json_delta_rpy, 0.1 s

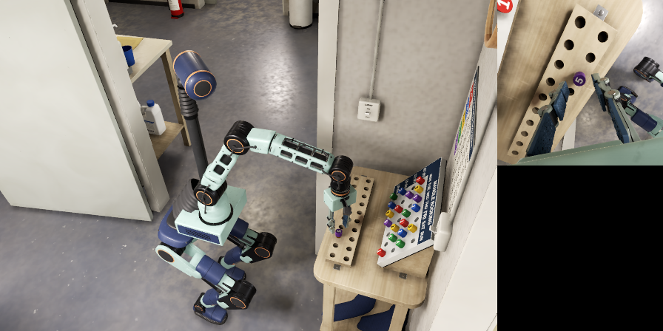R 559 -12 865, 2 0 -100, -70 -71 -1, 45. Base. Camera 748 -1003 2115, -34 65 -68, 92 38 -10

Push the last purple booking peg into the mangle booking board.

{"arm": {"position": {"x": 0.4, "y": -1.0, "z": -10.8}}}
